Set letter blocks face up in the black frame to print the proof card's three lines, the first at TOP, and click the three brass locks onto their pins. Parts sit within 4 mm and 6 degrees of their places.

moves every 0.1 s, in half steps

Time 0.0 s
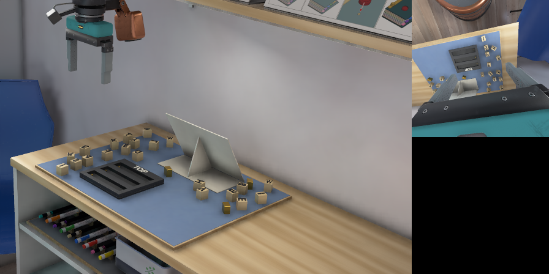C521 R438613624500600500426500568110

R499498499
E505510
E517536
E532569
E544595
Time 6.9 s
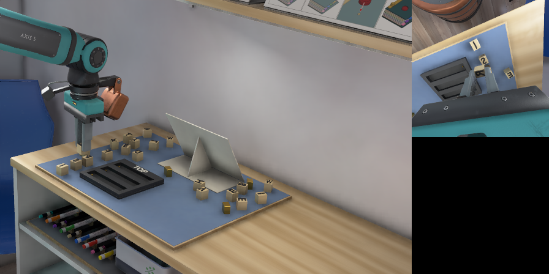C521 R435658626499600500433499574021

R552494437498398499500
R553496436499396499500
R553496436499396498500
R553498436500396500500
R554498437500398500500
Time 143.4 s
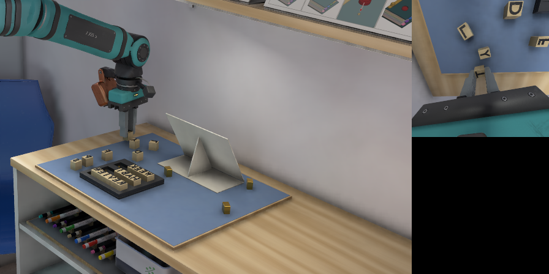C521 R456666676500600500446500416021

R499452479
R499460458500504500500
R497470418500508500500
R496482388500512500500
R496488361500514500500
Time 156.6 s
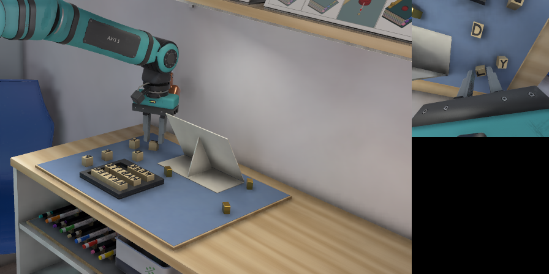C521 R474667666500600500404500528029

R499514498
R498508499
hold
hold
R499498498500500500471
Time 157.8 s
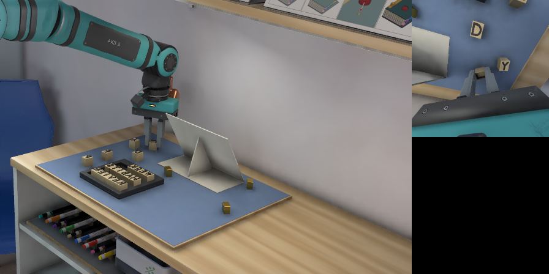C521 R474669666500600500404500528021

R499458498
R497452497500502500500
R489452491499514498500
R476458482499532498500
R458468465501556496500
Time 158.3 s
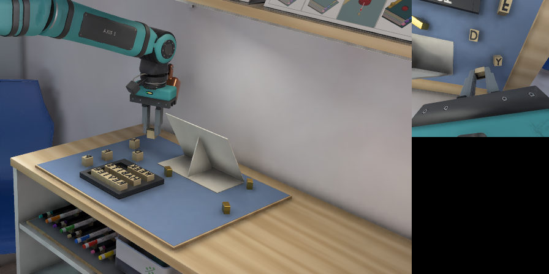C521 R472660664501600500408501538021

R444476452502578493500
R432482441501594493500
R429482436502602492500
R434484433503606495500
R448488429505606494500
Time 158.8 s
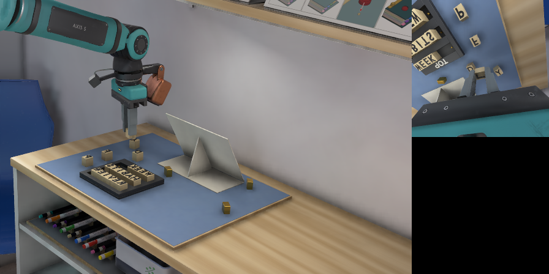C521 R458656651506600499455503589021

R470494423505608499500
R489498420506608500500
R507502417505608505500
R515504421504606506500
R521506428503598506500
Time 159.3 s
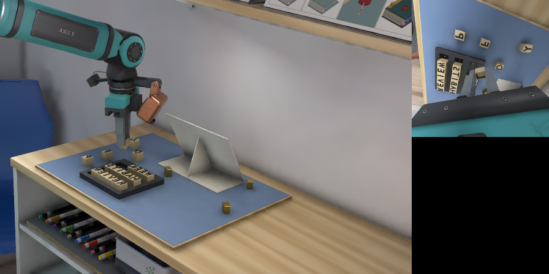C521 R458657635503600500532499595021

R520506435502588506500
R517508449502570504500
R513510462501552502500
R508512477500532503500
R502512487
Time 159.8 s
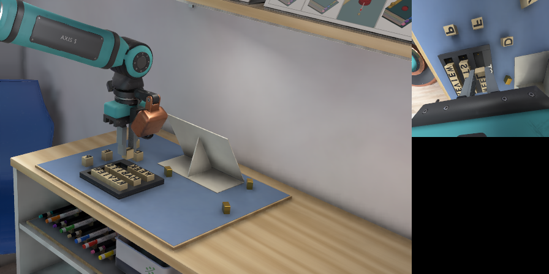C521 R461659626500600500569500572021

R500508494
hold
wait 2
R500504500500500497500
R501510501
R500520500
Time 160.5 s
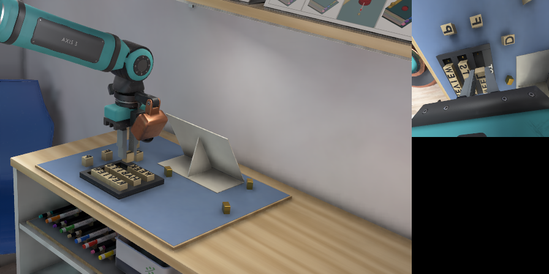C521 R461661625501600500570500571021

R500526500
R499528499
R499524499
R500520497
R500514497
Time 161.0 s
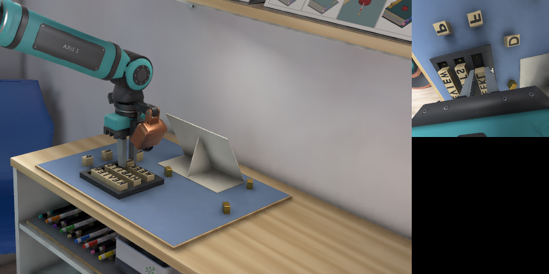C521 R461666625501600500570500571021

R501508499
R500504497
hold
hold
hold
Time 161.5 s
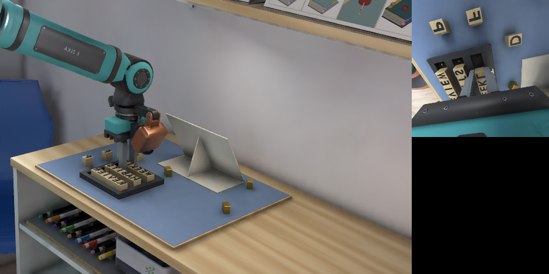C521 R462668625501600500570500571021

R499498499500500500510
R499498499500500500508
hold
hold
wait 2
R499492499
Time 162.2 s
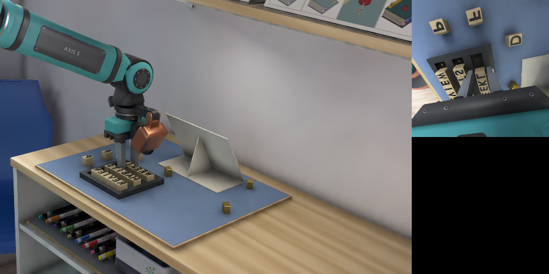C521 R462668625501600500570500571029

R499484499
R499474499
R499468501
R497464517499498499500
R493466538497496497500
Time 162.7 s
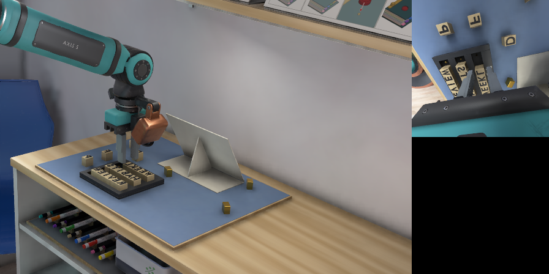C521 R461663626501600499570500572029

R485472573494490491500
R480480606493484487500
R476486629492480486500
R481490638494478487500
R500496631494478490500
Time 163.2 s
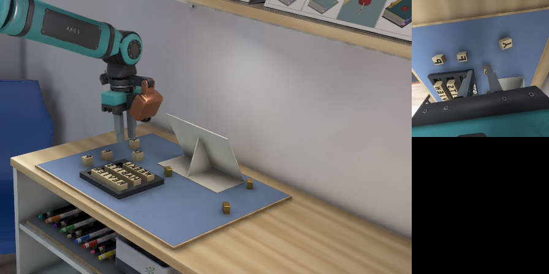C521 R458659650510599495560498580029

R516502614493480495500
R527510587496482498500
R523514562498486501500
R515514533
R507512515
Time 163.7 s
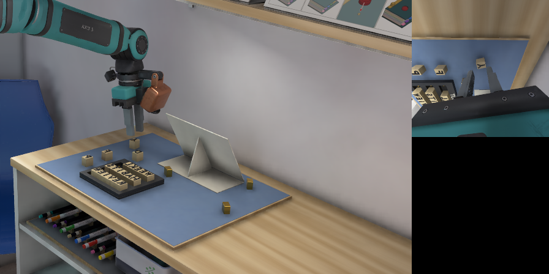C521 R462662666512599493551500586029

hold
hold
hold
R499504498
R500510500
R500520500
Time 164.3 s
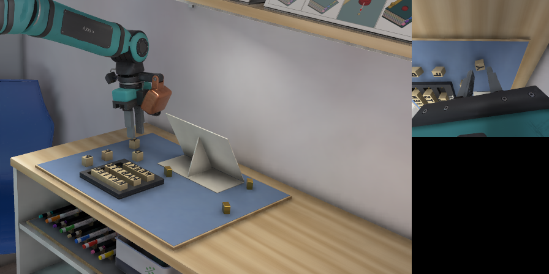C521 R462664667512599493551500586029

R499524498
R499524498
R499522498
R501514497
R501508497
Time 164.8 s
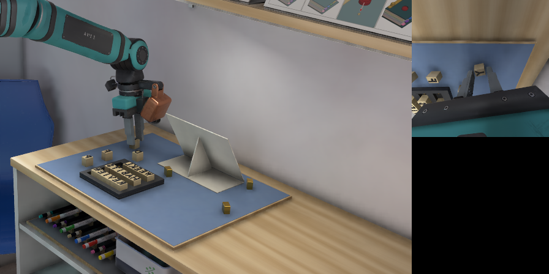C521 R462669667512599493551500586029

hold
R499500498
R499498498500500500471
hold
hold
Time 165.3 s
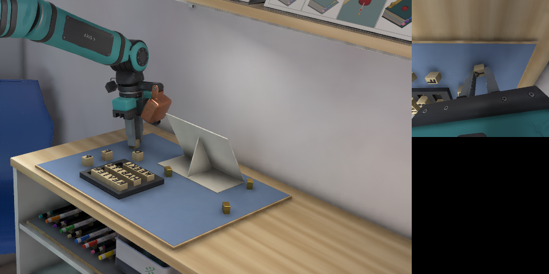C521 R462669667512599493551500586021

hold
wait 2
R499488498
R499474498
R499460498
R499452498500498500500
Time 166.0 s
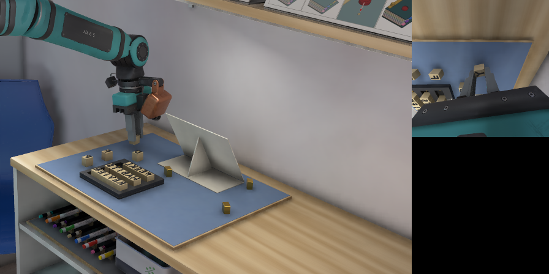C521 R462665667512599493551500586021

R498454492498486501500
R497460483498468504500
R497472471497444506500
R496482462496424511500
R496490457496410512500
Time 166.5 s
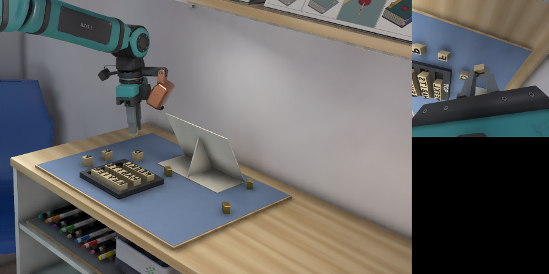C521 R462659662509599495519504598021

R492492455497402513500
R492492453499398510500
R493494452500398510500
R495494452502398509500
R494496451501398509500
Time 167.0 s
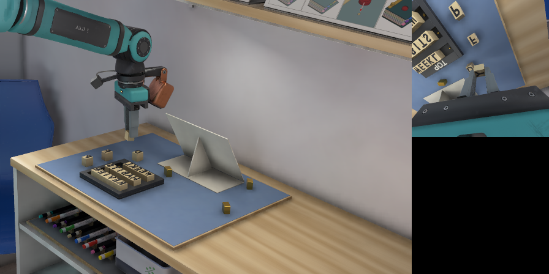C521 R461658652504600499447503584021

R494496452502396508500
R491496451504396508500
R492498452506396506500
R493498453506396505500
R494498452508396503500
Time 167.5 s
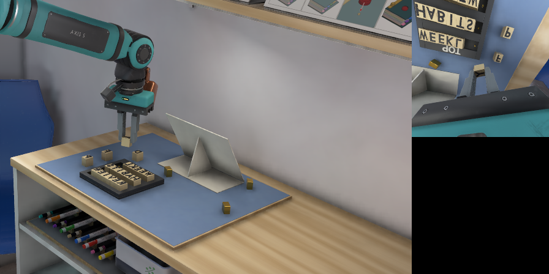C521 R459658642498600503403497523021

R495496451509396503500
R492498453511398502500
R492496452510400502500
R494498457510406501500
R495500461510418501500
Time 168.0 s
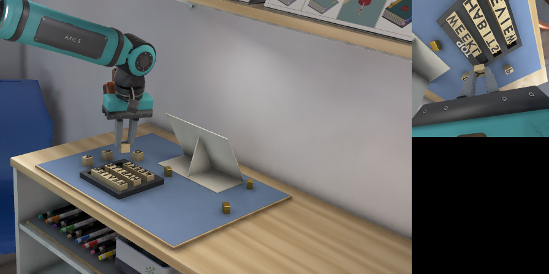C521 R458658632492599508413497452021

R497502470509436500500
R495506478507454500500
R495510486503472500500
R498512493501484498500
hold
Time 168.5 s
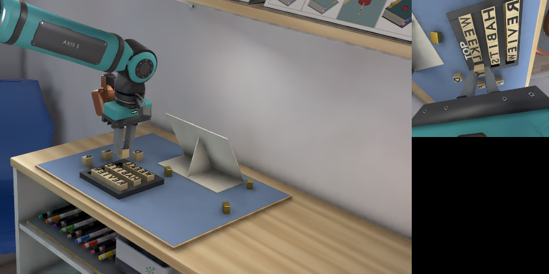C521 R458660629490599509429500429021

R499502499
hold
hold
R500502500
R500510500
R500518500
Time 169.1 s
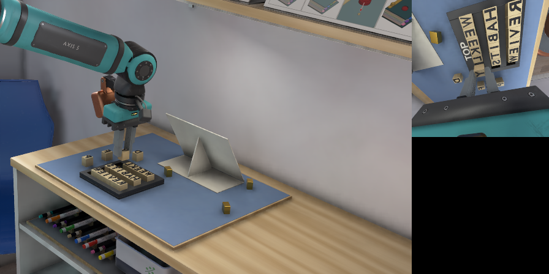C521 R458661629491599509430500429021

R500526500
R499526499
R499524499
R500520497
R500514497
